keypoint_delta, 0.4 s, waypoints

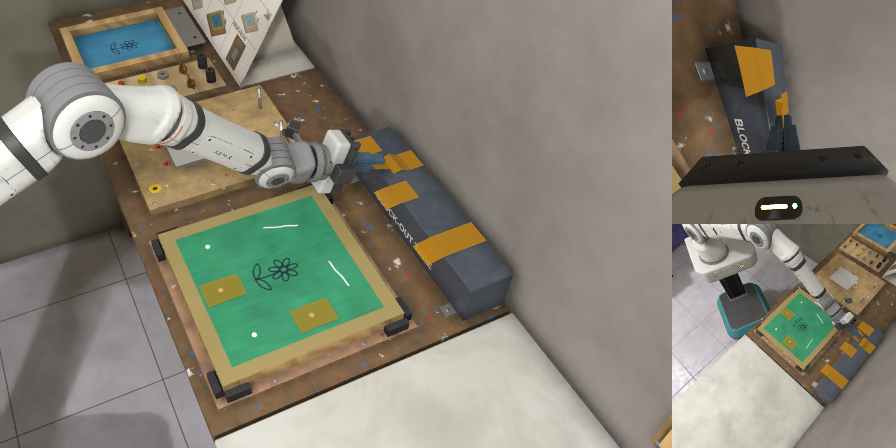R 102 879 965, 84 35 42, 31 -94 16, 0. Base. Camera 990, 2 74 68, 100 -3 0

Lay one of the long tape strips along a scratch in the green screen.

R519441510500500500500500500 B500500500
